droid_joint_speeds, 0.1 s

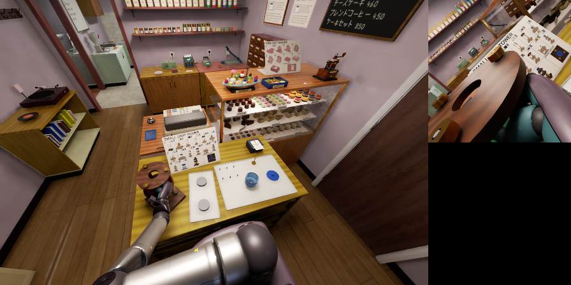R joints -89 86 -43 101 83 -39 90, 535 312 246, 83 53 -20, 54 -84 3, 5, tips 15 31 124, 16 59 125, 7 44 68, -10 40 60, -21 40 54. Torso joints 910. Base. Camera 19 132 979, 68 -22 -70, -30 -95 0

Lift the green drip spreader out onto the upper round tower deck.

[-0.11, -0.01, 0.03, 0.18, -0.05, -0.08, 0.20, 1.00, 0.000, 0.000, 0.000, 0.000, 0.000, 0.000, 0.000, 0.000, 0.000, 0.000, 0.005, -0.009, -0.002, 0.006, -0.011, 0.000, 0.000, 0.000, 0.00]
